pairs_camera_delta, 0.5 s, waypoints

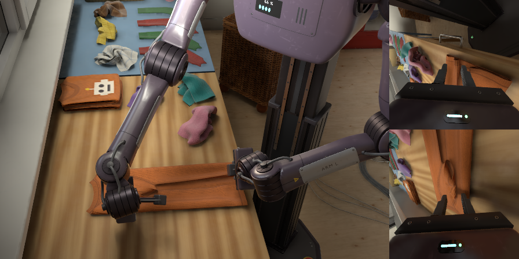R -184 186 1172, -11 13 99, 9 99 -12, 34. L 125 119 1271, -11 12 99, 8 99 -12, 34. Base. Camera 1717, 3 -76 -65

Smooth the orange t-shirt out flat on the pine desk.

R: position x=-4 y=-38 z=-8 rotation rx=-27.2 ry=+2.0 rz=-3.1 grip=-11 | L: position x=+0 y=-27 z=-14 rotation rx=-27.0 ry=+2.1 rz=-3.5 grip=-8 | base forward=+0 left=+0 turn_left=+0.0
